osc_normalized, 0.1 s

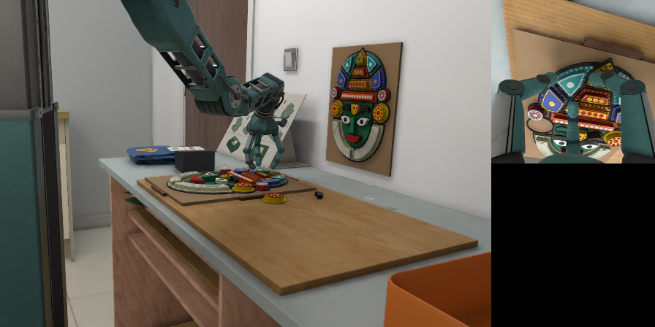R 452 454 59, 1 1 -100, -4 -100 -1, 53, tips 0 -35 153, 30 18 152, -30 17 152. Base. Camera 67 -801 302, 25 95 -18, 97 -25 3

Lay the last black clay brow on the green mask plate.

[0.025, -0.067, 0.032, -0.004, 0.003, -0.035, 0.43, 0.000, 0.037, 0.000, -0.029, -0.016, 0.003, 0.031, -0.020, 0.000, 0.000, 0.000, 0.000]
